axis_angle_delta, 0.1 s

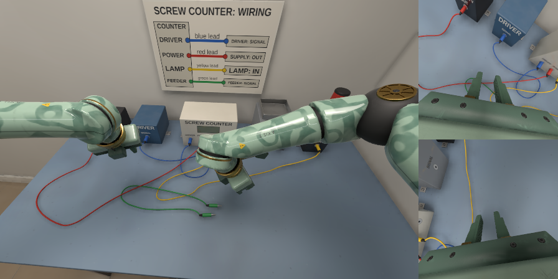R 430 -88 99, 20 -46 -87, -92 -40 0, 26. L 473 274 164, 40 16 -90, 37 -93 0, 27. Base. Head 4 46. Camera 152 6 560, 69 4 -72, 6 -100 0

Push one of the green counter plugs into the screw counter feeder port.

right position: -2.5 5.1 -1.1; rotation: -0.01 -0.01 -1.00 10.6
left position: -2.1 3.9 -0.9; rotation: 0.04 0.12 0.99 4.5
base: 0.0 0.0 0.0
